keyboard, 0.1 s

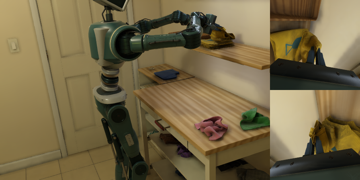R 485 267 1716, 79 40 46, -37 92 -15, 7. L 437 262 1833, 91 38 15, 36 -92 13, 7. Base. Camera 1524, -3 33 94, 100 9 0

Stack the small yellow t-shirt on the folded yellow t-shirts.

R> a3 f5 s1 x3 L> a2 f5 s1 x1
